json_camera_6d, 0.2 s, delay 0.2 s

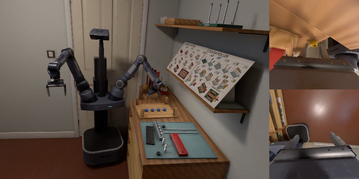R -623 39 1343, -7 93 37, -95 5 -30, 110. L 151 69 1830, -40 52 76, -79 22 -57, 39. Base. Camera 772, 7 -93 -37
{"right": {"position": [-0.623, 0.039, 1.343], "rotation": [0.294, 0.373, -0.880, -0.954, 0.051, -0.297], "gripper": 0.110}, "left": {"position": [0.151, 0.069, 1.830], "rotation": [0.465, 0.826, -0.319, -0.789, 0.224, -0.572], "gripper": 0.039}, "base": [0.000, 0.000, 0.000]}

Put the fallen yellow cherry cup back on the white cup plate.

{"right": {"position": [-0.623, 0.039, 1.343], "rotation": [0.294, 0.373, -0.880, -0.954, 0.052, -0.296], "gripper": 0.110}, "left": {"position": [0.142, 0.064, 1.842], "rotation": [0.804, 0.410, -0.431, -0.573, 0.339, -0.746], "gripper": 0.039}, "base": [0.000, 0.000, 0.000]}
